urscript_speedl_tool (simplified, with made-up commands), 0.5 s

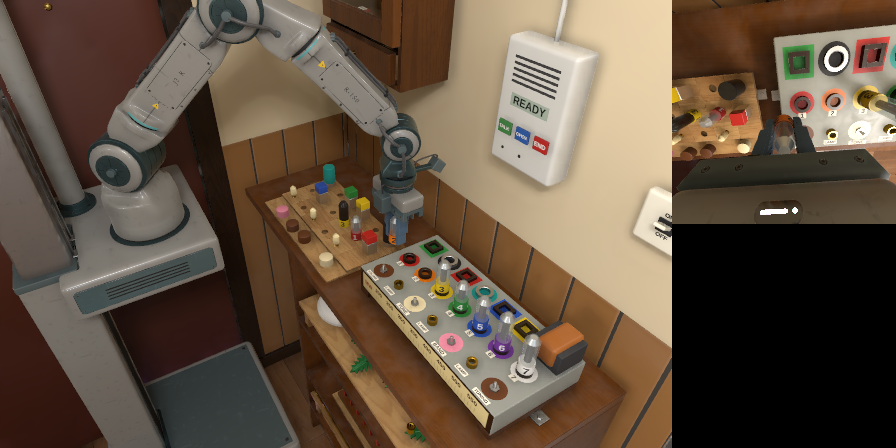R 93 658 815, 0 100 0, 48 0 -88, 25. Base. Camera 776, -3 61 79, 100 5 0

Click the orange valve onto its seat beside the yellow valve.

speedl(in_tool([0.027, 0.155, 0.021, 0.00, 0.00, 0.00]), a=5)
rq_move(254)
set_base([0.000, 0.000, 0.000])
